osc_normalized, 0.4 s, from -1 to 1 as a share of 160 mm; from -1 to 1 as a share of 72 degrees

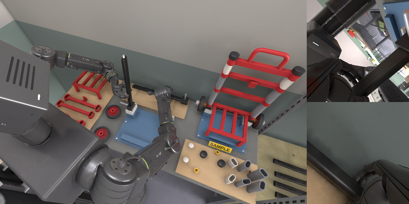R 652 -46 30, 12 2 -99, 97 21 12, 43, tips 13 12 104, 20 67 106, 5 67 105, -8 33 56, -18 33 50. L 432 57 221, 21 -98 -6, 98 21 0, 26, tips 12 -19 104, 19 -58 105, 5 -59 105, -8 -36 47, -18 -35 43. Base. Camera 71 -330 890, 47 31 -83, 54 -84 0

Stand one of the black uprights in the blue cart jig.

[0.000, 0.000, 0.000, 0.000, 0.000, 0.000, -0.05, 0.000, 0.000, 0.000, 0.000, 0.000, 0.000, 0.000, 0.000, 0.000, 0.000, 0.000, 0.000, 0.000, 0.000, 0.000, -0.006, 0.027, -0.085, -0.013, 0.003, -0.001, 0.71, 0.000, 0.000, 0.000, 0.000, 0.000, 0.000, 0.000, 0.000, 0.000, 0.000, 0.000, 0.000, 0.000, 0.000, 0.000, 0.000, 0.000, 0.000]
